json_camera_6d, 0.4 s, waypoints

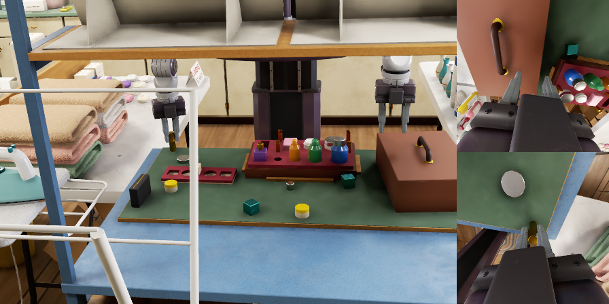R -174 -46 1839, 6 91 40, -97 15 -19, 20. L 425 -65 1551, 5 91 41, -98 -2 18, 45. Base. Camera 750, -6 -91 -40
{"right": {"position": [-0.174, -0.046, 1.839], "rotation": [0.236, 0.382, -0.894, -0.970, 0.147, -0.193], "gripper": 0.020}, "left": {"position": [0.425, -0.065, 1.551], "rotation": [-0.168, 0.411, -0.896, -0.984, -0.020, 0.176], "gripper": 0.045}, "base": [0.000, 0.000, 0.000]}

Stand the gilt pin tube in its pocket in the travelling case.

{"right": {"position": [-0.164, -0.058, 1.827], "rotation": [0.269, 0.373, -0.888, -0.962, 0.154, -0.227], "gripper": 0.010}, "left": {"position": [0.425, -0.065, 1.551], "rotation": [-0.168, 0.410, -0.896, -0.984, -0.020, 0.176], "gripper": 0.045}, "base": [0.000, 0.000, 0.000]}
